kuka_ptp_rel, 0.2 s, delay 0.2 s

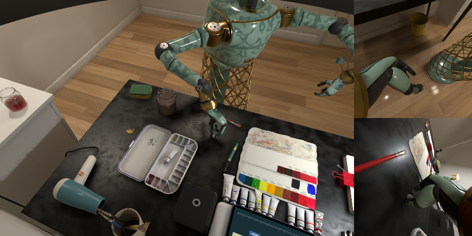R joints 74 90 91 117 -121 -38 -1, 400 -330 752, 23 -33 -91, 82 58 0, 0, tips 13 30 105, 13 48 105, 6 37 57. L joints 88 54 71 67 122 81 155, 348 268 723, -71 2 -71, -54 64 55, 17, tips 13 -19 104, 13 -60 106, 5 -36 63. Torso joints 540. Camera 816 -648 1475, -59 23 -77, 39 92 -2

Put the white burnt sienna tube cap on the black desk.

R: PTP_REL {A1 0.02, A2 -0.11, A3 0.00, A4 0.12, A5 -0.23, A6 -0.13, A7 0.30}
R: GRIP(8.6)
R: SET_thumb({thumb_x -0.2, thumb_y -5.2, thumb_z 0.0})
R: SET_index({index_x -1.0, index_y 5.3, index_z -0.2})
